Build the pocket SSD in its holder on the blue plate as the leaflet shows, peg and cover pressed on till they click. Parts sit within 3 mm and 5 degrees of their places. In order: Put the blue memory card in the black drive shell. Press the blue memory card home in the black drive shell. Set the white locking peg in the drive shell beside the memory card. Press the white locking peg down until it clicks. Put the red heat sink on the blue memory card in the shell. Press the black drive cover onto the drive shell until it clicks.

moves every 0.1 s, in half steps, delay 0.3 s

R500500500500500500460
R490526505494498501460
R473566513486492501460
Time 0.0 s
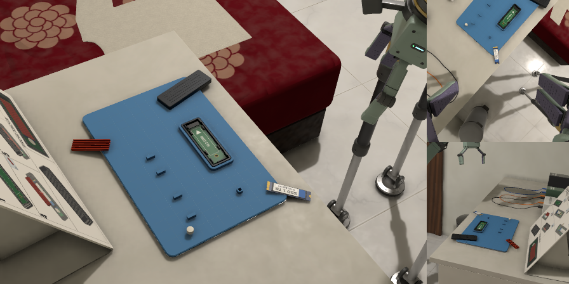C549 R566649401473596506529502596120e661635397

R462594518482490502460
R460602518480488504460
R460602518480488504460
R460602520480490504460
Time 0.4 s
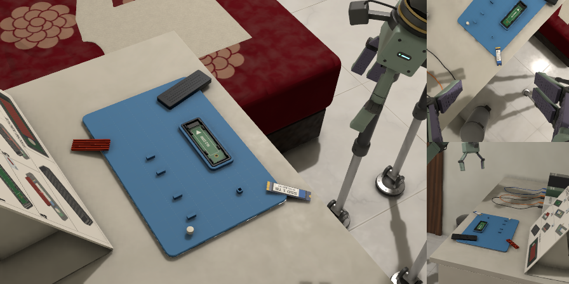C549 R563658403473596499525508596107e662636397

R458602521479490506460
R458604521479488506460
R469574515485492506466
R485534508
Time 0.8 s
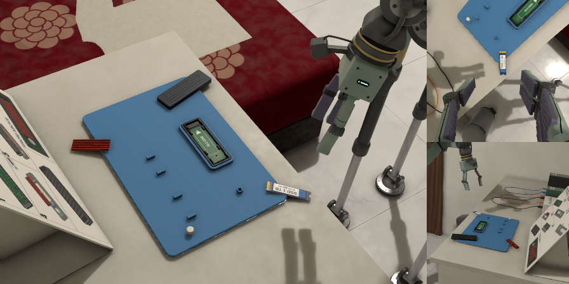C549 R554680407471594483517523596071e659636396

R498506502
hold
hold
R497516492507500491500
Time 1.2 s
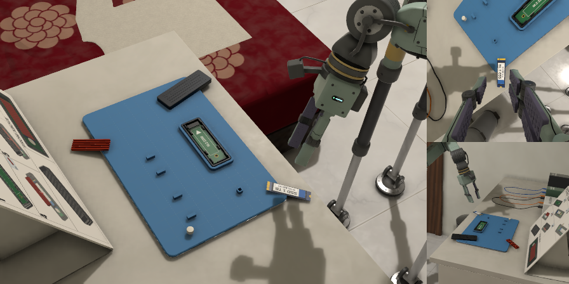C549 R549692409469591473512532594034e652633393

R494542485518498478500
R494560481523498469500
R494560481525498467500
R494554483521498472500
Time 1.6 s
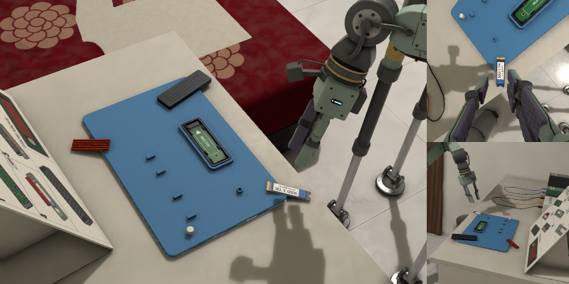C549 R549694408473593476513528595032e652634393

R495548487516498480500
R499542492509500487500
R500534496503500494500
R500524498
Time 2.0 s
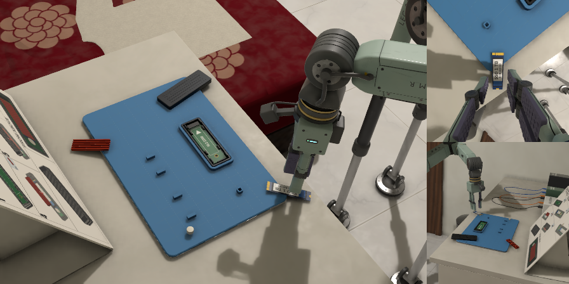C549 R548707405494600492516509598032e639636387

hold
hold
R500500500500500500485
hold
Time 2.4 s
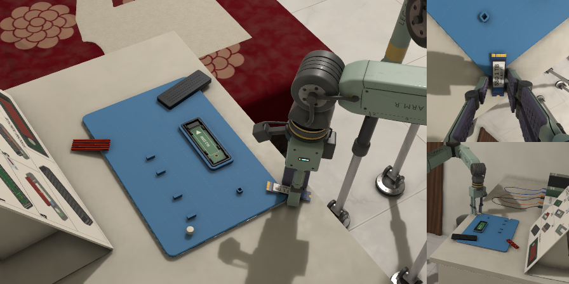C549 R547713404499600495516505599032e635639385

hold
hold
hold
hold
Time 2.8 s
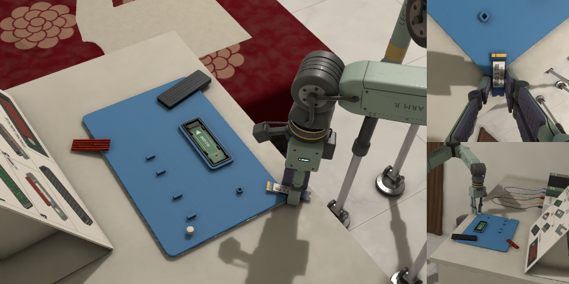C549 R547713404499600495516505599025e635639385

R500500500500500500495
R498488500
R494470503500502500500
R481458510500510498500
R466460520500520496500
R445470534497536492500
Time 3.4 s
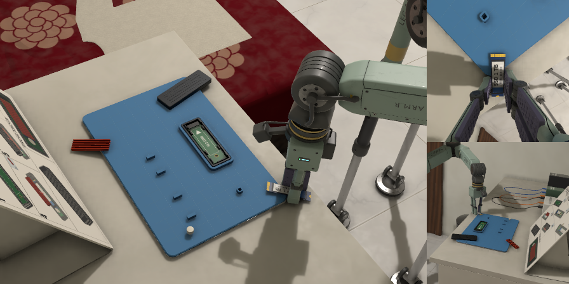C549 R547713404499600495516505599021e635639385

R426482546497552488500
R413492556498564484500
R406498558500572484500
R408500558500568486500
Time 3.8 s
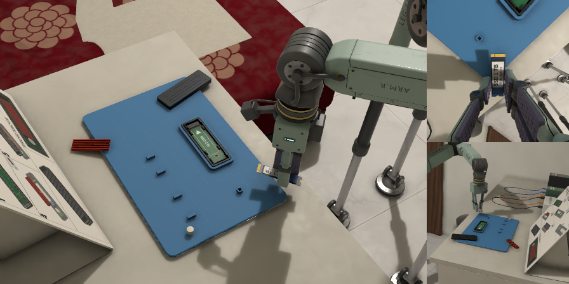C549 R541704408501600494530505595021e626635385

R415502553501556488500
R428506544501540490500
R442510536502524496500
R460510524502512498500
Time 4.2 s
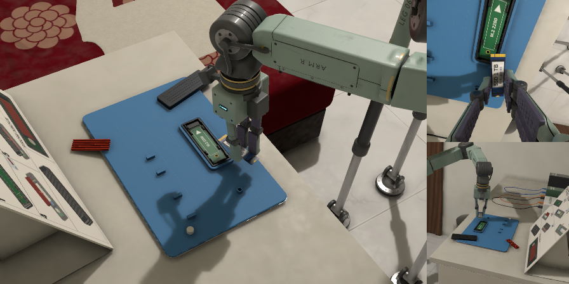C549 R522703420509599491572499570021e597636386

R481506512
hold
R502500500500500502500
hold
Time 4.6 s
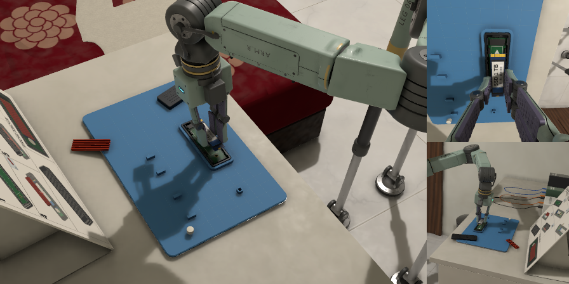C549 R509705428513599490584494553021e580638390

hold
R500504500
R500512500
R502518502498500500500
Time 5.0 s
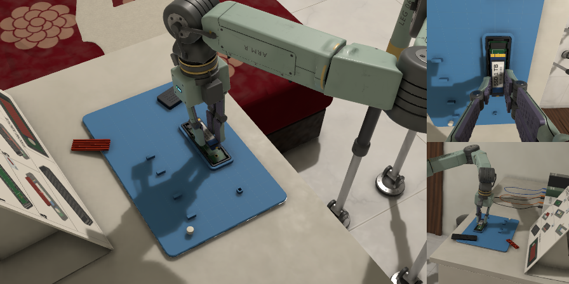C549 R509705428512599490585495553021e580638390

R502518502
R500512500
hold
hold
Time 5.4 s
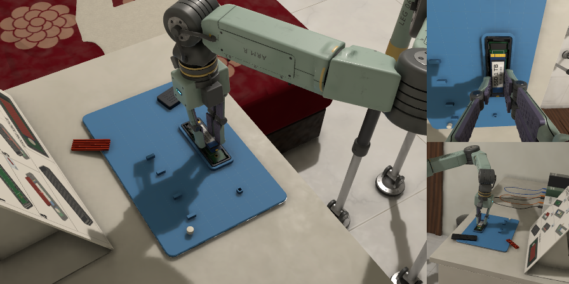C549 R509707428512599490584495553021e580639390

R500500500500500502510
R500500500500500500508
hold
hold
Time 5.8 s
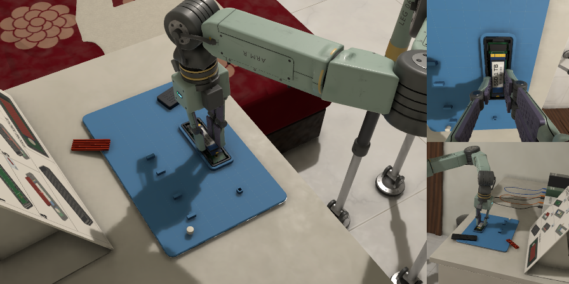C549 R509709428512599489585495553021e580640390

hold
R500494500
R500486502
R500484500
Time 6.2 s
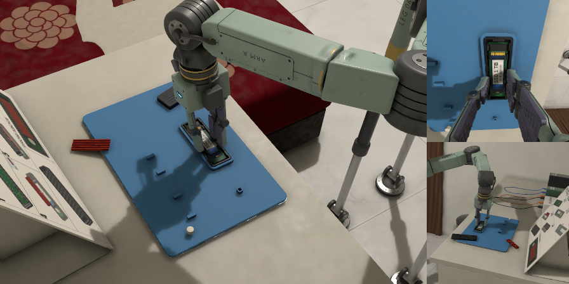C549 R509709428512599489585495553029e580640390

R500492500
hold
hold
R510500481487502495471
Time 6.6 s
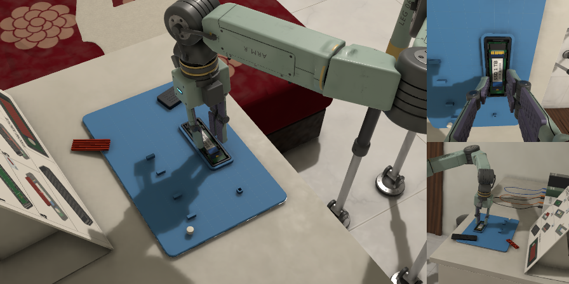C549 R509706428512599489585495553029e580639390

R520500464477502490500
R524500457473502489500
R522502461475500491500
R515506474481500494500
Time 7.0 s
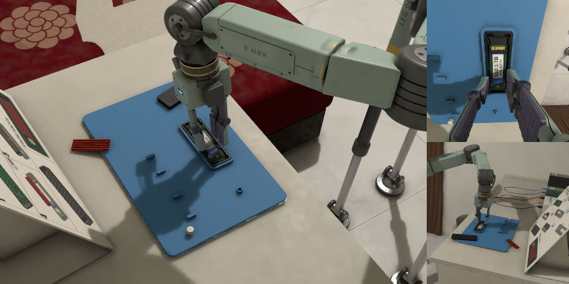C549 R510706426514598484585496553027e580638391

R507512489
R502514498498500498500
R500514500
R498512502
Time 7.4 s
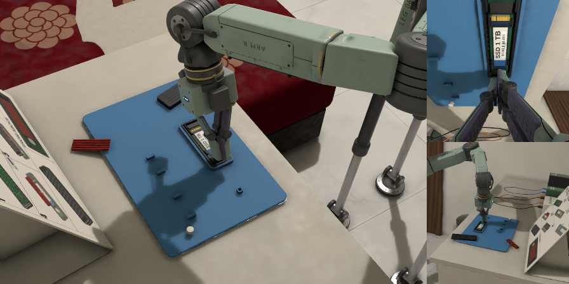C549 R514707419519593470585500553000e579634393

R497514506
R493516509
R493518511
R491518511
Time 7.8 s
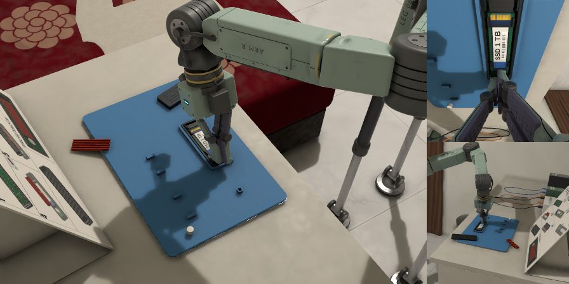C549 R514709419520593468585500553000e578634393

R491518513
R490518515
R490518517
hold
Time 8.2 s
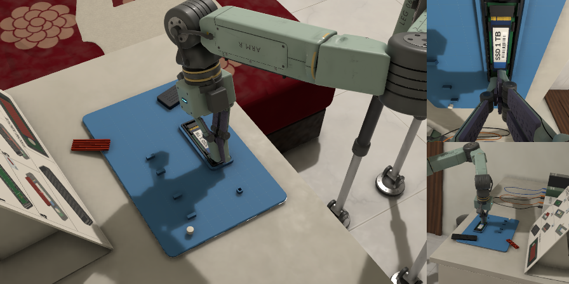C549 R513709420520593468585500553000e577635394

hold
hold
hold
R495508507
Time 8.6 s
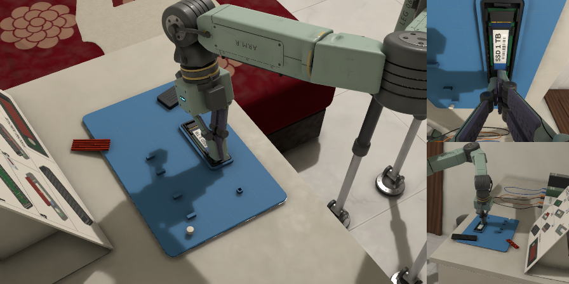C549 R513709421521592467585500553000e575635394

R498498502502502502500
R500486496
R499474490501504506500
R501472476501510510500
R502476464500516516500
R501484450498522520500e567506471
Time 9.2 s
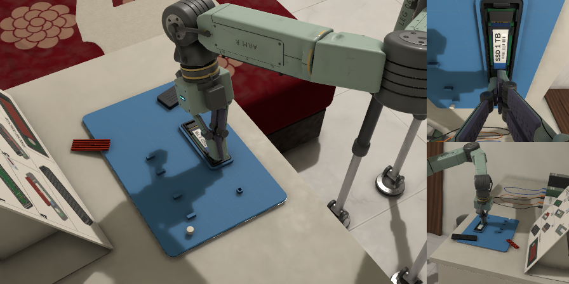C549 R513708421520592468585500552000e576634394

R500490440495526525500e580532459
R499494434493530527500e588542458
R499494436493530527500e591526470
R499494434491530529500
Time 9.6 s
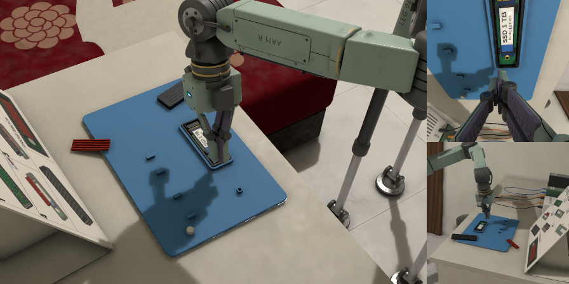C549 R513703414507594466590509543000e586632391

R499494434489530527500
R499494436485528528500
R499492434483528528500
R499492436483528526500
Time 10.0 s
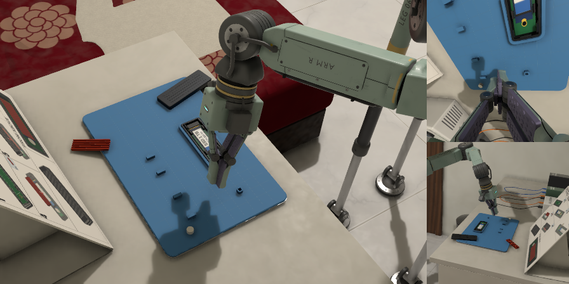C549 R513701400480591462593529522000e606638383

R500494440482526524500
R500496462488516517500
R500498486
R500500500
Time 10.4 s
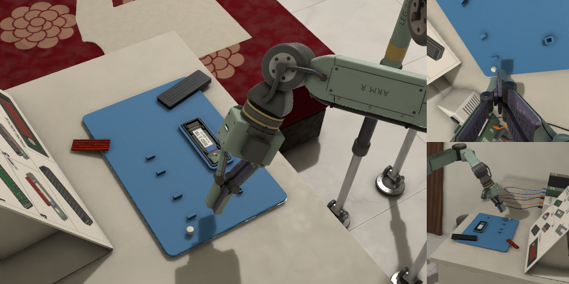C549 R512700386456580459588548499000e624644382

hold
hold
hold
R492506499512500485526
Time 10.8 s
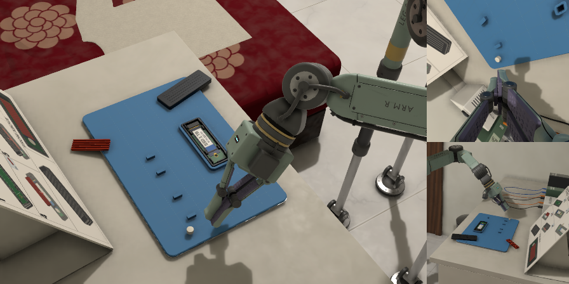C549 R512699381447574459583554490000e631647382

R482512498523500471500
R476512501528500465500
R480514502526500465500
R480512500526500465500
R480512500526500465500
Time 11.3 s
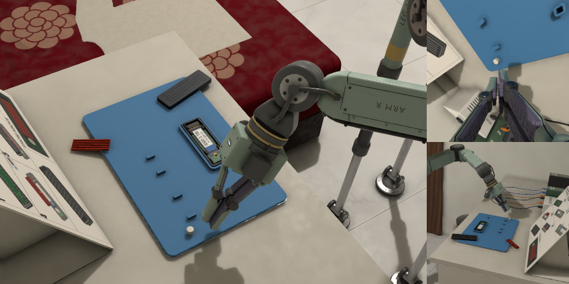C549 R510700381455582465588546494005e626645382

R480512500527498467500
R482512500527498467500
R484516502521500474500
R488518501516500480500
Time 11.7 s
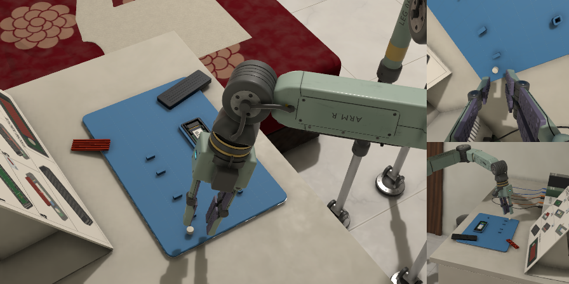C549 R506703381478596483597523501026e610643382

R494524501509500487500
R498526500
R498518500
R500506498
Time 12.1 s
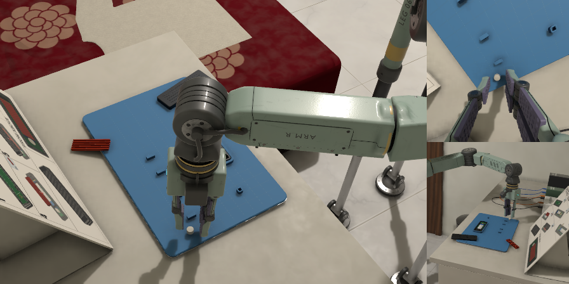C549 R503706381498600499600503503026e595646383

R500500498500500500500
hold
hold
hold
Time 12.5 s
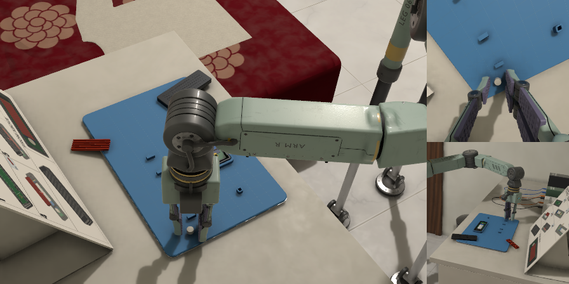C549 R502710381500600500600500503026e593648383

R500502502
hold
hold
hold
R500500500500500500482
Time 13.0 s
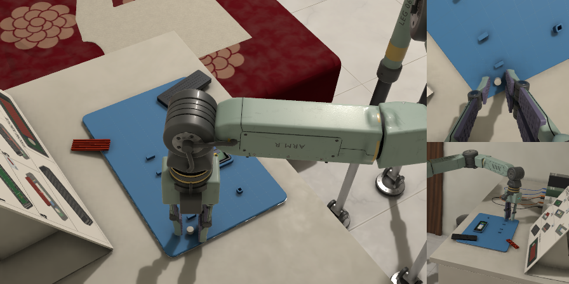C549 R502710382500600500600500503026e593648383

hold
hold
hold
hold
hold
